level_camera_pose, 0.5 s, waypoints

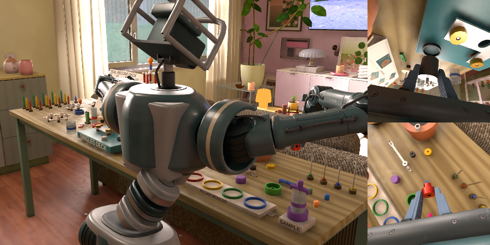R 383 397 1194, -14 87 48, 96 0 28, 27. L -350 454 1848, -46 79 41, -67 0 -75, 39. Base. Camera 562, 0 26 96, 100 0 0
R596599549486587548596500528027 L412613712454579541433500425039 B500500500

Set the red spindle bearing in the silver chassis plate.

R596599548486587548596500528019 L413616712454579541433500426029
